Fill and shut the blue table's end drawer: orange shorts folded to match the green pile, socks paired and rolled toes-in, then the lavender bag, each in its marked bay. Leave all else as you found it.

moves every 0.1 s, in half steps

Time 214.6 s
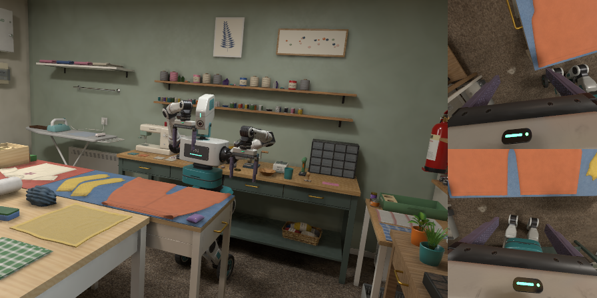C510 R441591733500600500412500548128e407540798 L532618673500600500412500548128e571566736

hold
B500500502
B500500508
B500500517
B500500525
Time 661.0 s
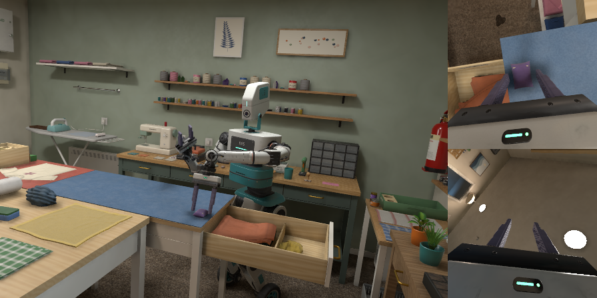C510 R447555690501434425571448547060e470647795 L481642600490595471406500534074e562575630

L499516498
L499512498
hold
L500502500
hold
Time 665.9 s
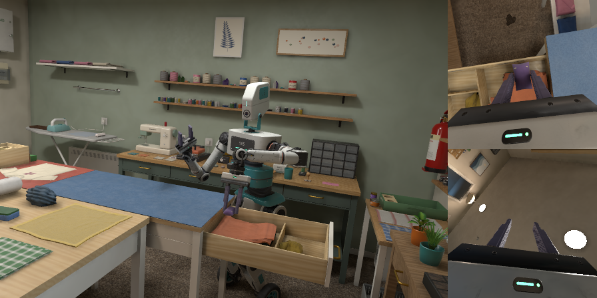C510 R447556690501434425571448547060e470647795 L516634587490595471406500533045e595573625

L570508474500500500497
L572512475500500498497
L572512475
L570514474500500500497
L570516474
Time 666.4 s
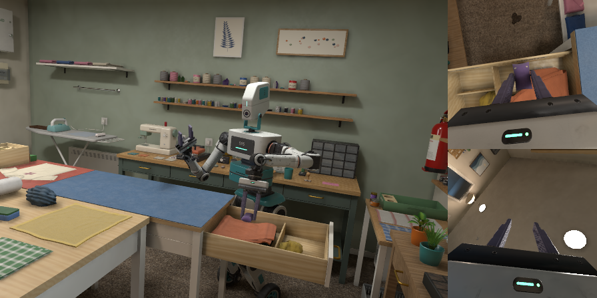C510 R447555690501434425571448547060e470647795 L536638580489595471406500534045e611576628

L570516474500500500497
L570516474
L570518474500500498497
L570520476
L568520476
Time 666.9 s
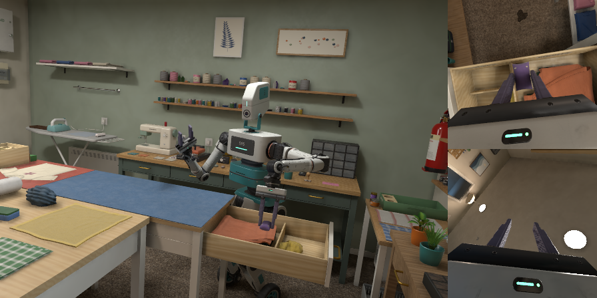C510 R447556690501434425571448547060e470647795 L556643572490595471406500534044e625579633

L568518476500500500497
L570522474
L572526475
L572528475
L572532475
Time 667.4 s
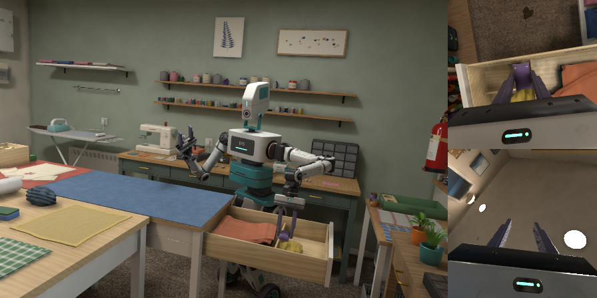C510 R447555690501434425571448547060e470647795 L574649566490595471406500534044e634580638

L566536477500498500497
L559542480
L550548484
L538554487
L525562490
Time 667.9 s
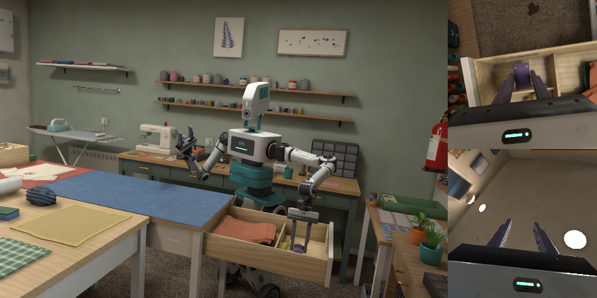C510 R447555690501434425571448547060e470647795 L590664560490595471406500533044e637581641

L516570494
L509566498
L502554499
L498540500
L500528500
